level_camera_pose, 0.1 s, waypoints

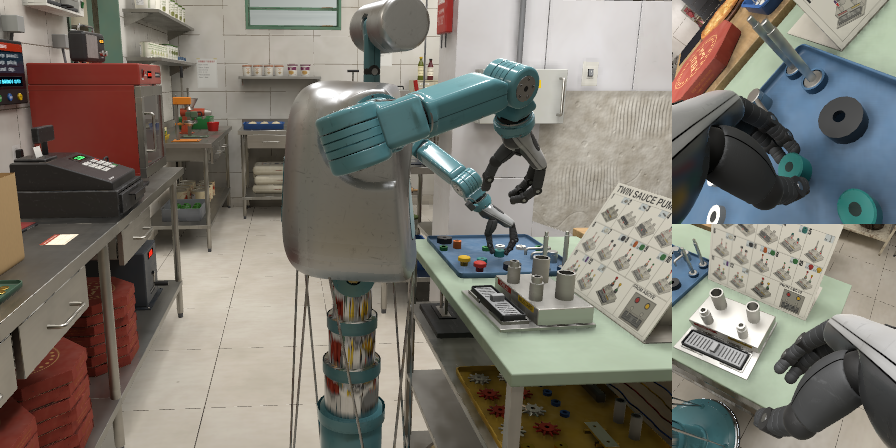R 303 194 1094, -35 83 43, 93 33 14, 40, tips 15 19 125, 21 74 125, 4 74 125. L 483 485 1722, 0 100 0, -100 0 5, 23, tips 15 -27 125, 24 -64 126, 7 -66 125. Base. Camera 529, 0 23 97, 100 0 0
R576549524465583543593533514040t500500500i500500500m500500500 L621621681500600500400500505023t500500500i500500500m500500500 B500500500

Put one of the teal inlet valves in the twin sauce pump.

R576549524464583543593533514040t500500499i500499500 L623606663500600500400500505008t502489497i498507498m500504499
